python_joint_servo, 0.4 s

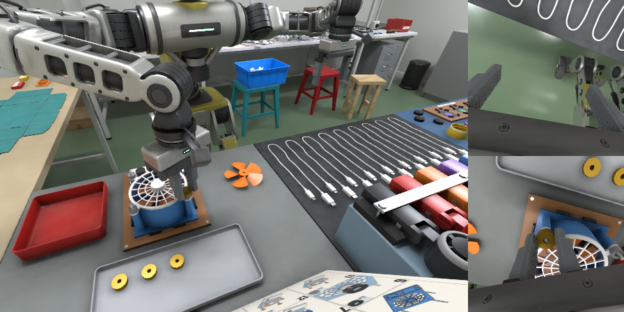R joints 102 42 -110 99 -83 77 -147, 458 -191 895, 0 0 -100, 36 -93 0, 24. L joints 124 100 -107 132 -83 106 -146, 266 381 972, 0 0 -100, 0 -100 0, 110. Torso joints 368. Base. Camera 789 -259 1223, -70 38 -60, 47 88 0
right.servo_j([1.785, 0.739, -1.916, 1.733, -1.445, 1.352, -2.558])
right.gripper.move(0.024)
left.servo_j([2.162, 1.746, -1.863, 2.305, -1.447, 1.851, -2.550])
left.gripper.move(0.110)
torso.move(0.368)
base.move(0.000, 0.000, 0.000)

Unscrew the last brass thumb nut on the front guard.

right.servo_j([1.786, 0.737, -1.918, 1.731, -1.439, 1.356, -2.335])
right.gripper.move(0.039)
